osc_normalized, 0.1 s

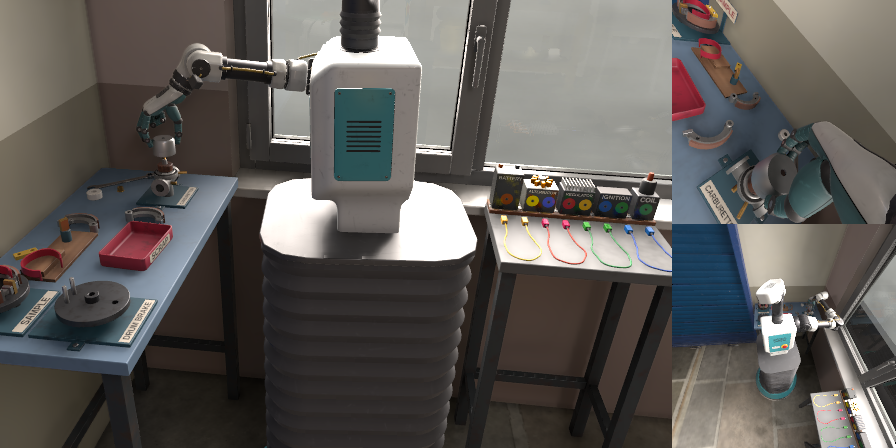R 465 -467 161, 0 0 -100, 95 30 0, 49, tips 14 12 125, 24 77 126, 6 76 125, -10 42 56, -22 42 51. Base. Camera 52 1002 727, -2 -88 -47, -100 0 4

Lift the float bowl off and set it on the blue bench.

[0.000, 0.001, 0.004, 0.000, 0.000, 0.000, 0.28, 0.000, 0.000, 0.000, 0.000, 0.000, 0.000, 0.000, 0.000, 0.000, 0.000, 0.000, 0.000, 0.000, 0.000, 0.000, 0.000, 0.000, 0.000]
